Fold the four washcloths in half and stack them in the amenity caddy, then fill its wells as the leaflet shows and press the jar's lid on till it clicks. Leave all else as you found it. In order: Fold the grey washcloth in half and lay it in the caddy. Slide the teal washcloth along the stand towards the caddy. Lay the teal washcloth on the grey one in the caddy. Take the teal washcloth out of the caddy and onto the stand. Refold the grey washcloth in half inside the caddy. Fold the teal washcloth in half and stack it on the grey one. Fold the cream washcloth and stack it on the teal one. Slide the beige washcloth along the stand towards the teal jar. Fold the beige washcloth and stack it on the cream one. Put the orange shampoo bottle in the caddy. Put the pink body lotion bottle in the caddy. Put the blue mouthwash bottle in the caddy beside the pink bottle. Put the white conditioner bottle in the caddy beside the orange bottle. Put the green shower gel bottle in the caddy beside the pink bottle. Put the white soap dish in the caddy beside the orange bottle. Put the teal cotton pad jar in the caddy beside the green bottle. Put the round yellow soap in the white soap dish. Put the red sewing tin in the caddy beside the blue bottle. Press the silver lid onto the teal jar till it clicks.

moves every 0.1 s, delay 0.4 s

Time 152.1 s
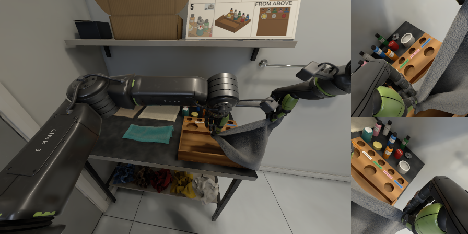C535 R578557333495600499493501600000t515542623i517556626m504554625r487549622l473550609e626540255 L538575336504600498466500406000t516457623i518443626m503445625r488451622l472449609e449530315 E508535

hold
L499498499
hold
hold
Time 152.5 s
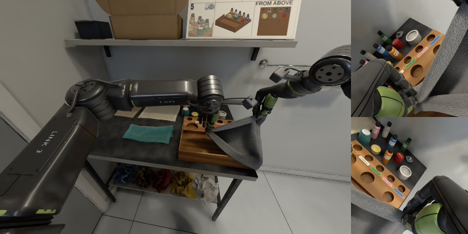C535 R575561341495600499493500600000t515542623i517556626m504554625r487549622l473550609e623540260 L535578342504600498466500406000t516457623i518443626m503445625r488451622l472449609e447533315 E508535

R499499500
hold
hold
R498499501 L498500501
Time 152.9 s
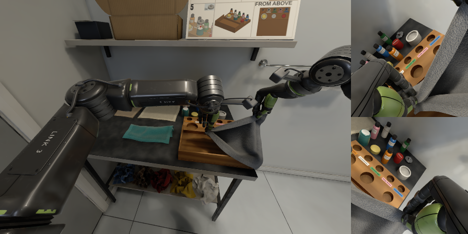C535 R575561341495600500493500600000t515542623i517556626m504554625r487549622l473550609e623540261 L535578343504600499466500406000t516457623i518443626m503445625r488451622l472449609e447533315 E508535

R497499504 L496500504
R496499508 L495500507
R496499509e495494507 L495500509
R496499510e495495507 L495501510
R496499509 L495501509
R497500507 L495500506
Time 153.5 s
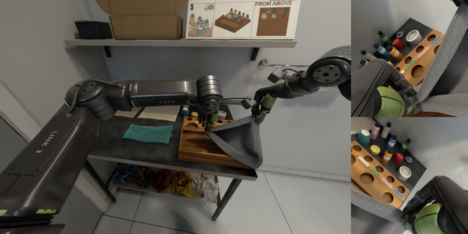C535 R575561342495600500493500600000t515542623i517556626m504554625r487549622l473550609e622540262 L534578344504600499466500406000t516457623i518443626m503445625r488451622l472449609e446534316 E508535

R497499504 L496499504
hold
hold
L499500499
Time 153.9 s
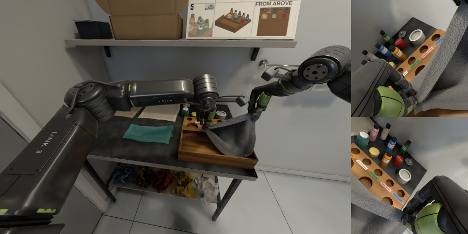C535 R573562347495600500493500600000t515542623i517556626m504554625r487549622l473550609e620539265 L533579348504600499466500406000t516457623i518443626m503445625r488451622l472449609e445534316 E508535

hold
hold
hold
hold
R498504501 L497502502
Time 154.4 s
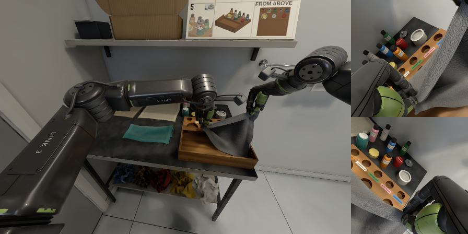C535 R573562348495600500493500600000t515542623i517556626m504554625r487549622l473550609e620539266 L532579349504600499466500406000t516457623i518443626m503445625r488451622l472449609e445535316 E508535

R497510504500500499500 L495506506
R495517506 L492509510
R493521508 L491511512
R492524508 L490511512
R493524507 L489511512
R493524504 L488510509
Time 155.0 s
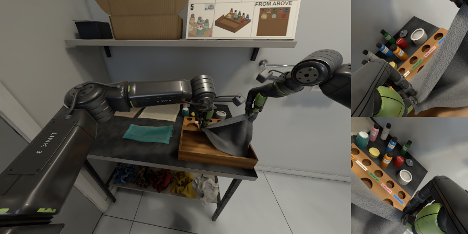C535 R572565349496600500493500600000t515542623i517556626m504554625r487549622l473550609e620540267 L531581351504600499466500406000t516457623i518443626m503445625r488451622l472449609e443536316 E508535

R492523501 L488510504
R491519495 L488510496
R491515491 L488509491
R493510490 L490506490
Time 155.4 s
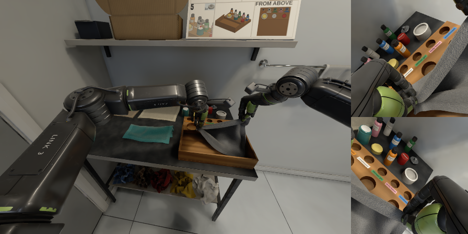C535 R569576352496600499493500600000t515542623i517556626m504554625r487549622l473550609e619544269 L527586356504600499466500406000t515457623i518443626m503445625r488451622l472449609e440540317 E508535

R495507491e502500497 L492504491
R497503495 L496502495
hold
R500498499
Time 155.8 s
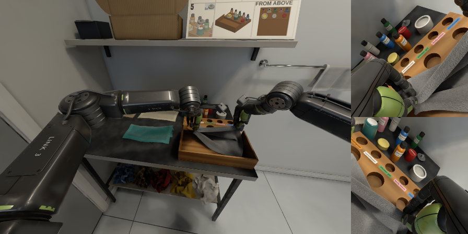C535 R566584350496600500493500600000t515542623i517556626m504554625r487549622l473550609e620547268 L523591355504600499466500406000t515457623i518443626m503445625r488451622l472449609e435541317 E508535

hold
R499498498 L498499498
R498499495499500500500 L497500495499500500500
R497500490497500500500 L495501492498500501500
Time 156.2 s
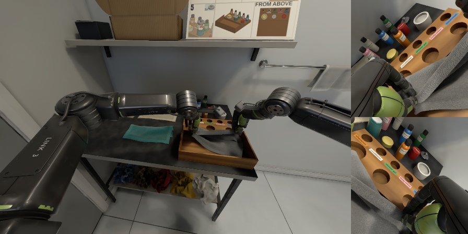C535 R565586349496600500493500600000t515542623i517556626m504554625r487549622l473550609e620547268 L522592353504600499466500406000t515457623i518443626m503445625r488451622l472449609e435542317 E508535

R496502486496500500500 L494502488496500501500
R495503482495500499500 L493503485495500502500
R495506481495500499500 L494505484495501502500
R496507482495500500500 L496506483495501502500
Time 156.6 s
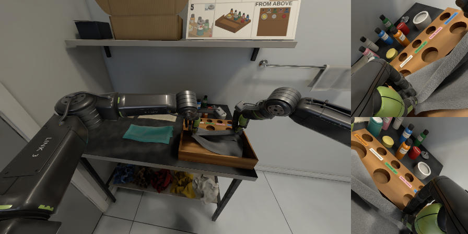C535 R565586347495600498493501600000t515542623i517556626m504554625r487549622l473550609e620547268 L521593352504600498466499406000t515457623i518443626m503445625r488451622l472449609e434542317 E508535

R497509482494499500500 L496506484495500502500
R497510483494499499500 L497506485495500502500
R497511485495500499500 L497506486496500502500t503475487
R498510487497500500500 L497505488497500501500
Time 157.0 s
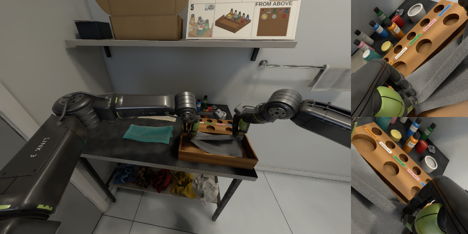C535 R563589340496600492493508599000t515542623i517556626m504554625r487549622l473550609e622548266 L519595346501600491465492407000t516457623i518443626m503445625r488451622l472449609e433542316 E508535

R498508490498500500500 L498503490497500501500
R499505493498500500500 L498502493
R499502496 L498501496
hold
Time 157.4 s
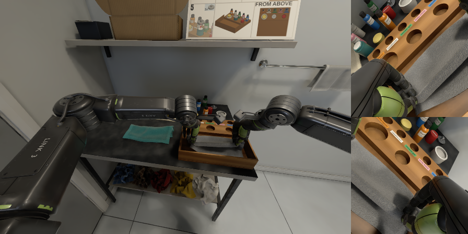C535 R562593333497599484493515599000t515542623i517556626m504554625r487549622l473550609e622549265 L519597340499599485466485407000t516457623i518443626m503445625r488451622l472449609e433543317 E508535

hold
Rt504527487m501492496 L499498500t503475488i502520492
R500498500t502516492i503488495m501498498r500506501l498506501 L499497500t502486493i502512495m501501498r499494501l499494501
Rt501494500i503505499m500511500r499516501l498516501 Lt499507500i501494499m501490500r499483501l498487501
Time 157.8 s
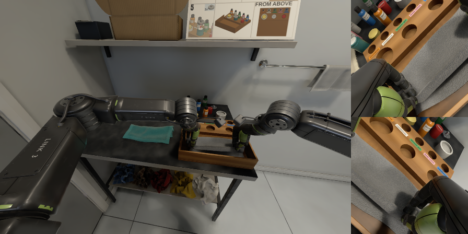C535 R562595331496598483492517598000t515542623i517556626m504554625r487549622l473550609e623550264 L518598337498598483466483408000t516457623i518443626m503445625r488451622l472449609e433543317 E508535

Rt499478501i503515500m500519500r500524500l499524500 Lt496523502i498486500m500486500r500479501l499480501
R498498499t499476501i502515499m500517500r500521500l501520499 Lt497526502i499485499m500481501r500481499l501480499
Rt499480501i501515500m500512500r501510499 Lt499521502i500486500l503491499
Rt500492500i501507500r501504499l501505499 Lt500508500i500493499m500493500r500494499l502493499
R499499499t500499500i500503500m500502500 Li500497500m500499500
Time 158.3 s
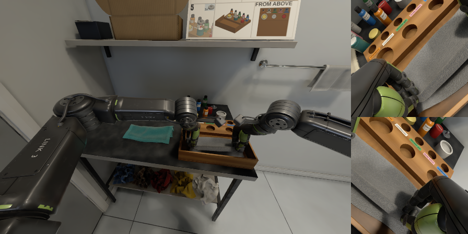C535 R562595331496598482492517598003t516541623i520559625m504559625r487558623l471560610e623549264 L518598338498598483466483408002t517458622i521441625m504441624r487441623l471441610e433543317 E508535

Lt500499500
R499498499r500501500 L500498500
R499493500502500500500 L499492500502500499500
R499487501504500500500 L498485501504500498500
